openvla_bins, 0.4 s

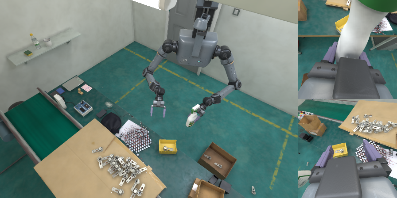R 73 139 1382, -9 99 -14, -99 -9 7, 94. L 388 180 1494, -64 76 13, -62 -60 50, 60. Base. Camera 1502, 0 -64 -77

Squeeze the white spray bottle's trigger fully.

128 128 128 128 128 128 255 128 128 128 128 128 128 135 124 133 133
